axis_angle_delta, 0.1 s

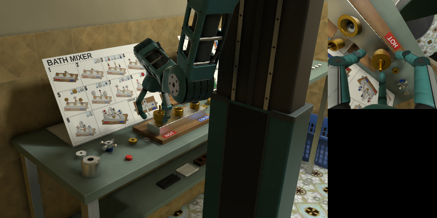R -115 -363 79, 0 0 -100, 95 32 0, 76, tips 0 -53 153, 37 22 153, -37 21 153. Base. Camera 620 369 526, -67 -64 -38, -69 72 1

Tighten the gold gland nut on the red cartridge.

position: -0.3 0.1 0.0; rotation: -0.04 -0.03 1.00 10.0; gripper: 6.4; thumb: 0.0 1.0 0.0; index: -0.5 -0.3 0.0; middle: 0.5 -0.3 0.0
base: 0.0 0.0 0.0
